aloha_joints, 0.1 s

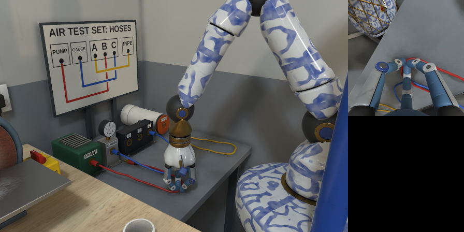R joints -29 28 18 129 -25 26 33, 322 239 16, 4 -3 -100, 83 55 1, 1, tips 0 -9 147, 4 7 145, -5 6 146. Torso joints 522. Base. Camera -265 607 506, 80 -48 -36, -51 -86 1
[-0.498, 0.488, 0.309, 2.243, -0.434, 0.462, 0.580, 0.01, 0.000, -0.009, 0.147, 0.004, 0.007, 0.145, -0.005, 0.006, 0.146, 0.522, 0.000, 0.000, 0.000]

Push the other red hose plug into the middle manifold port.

[-0.535, 0.436, 0.262, 2.345, -0.407, 0.402, 0.706, 0.35, 0.000, 0.028, 0.118, -0.030, -0.018, 0.106, 0.031, -0.018, 0.105, 0.521, 0.000, 0.000, 0.000]
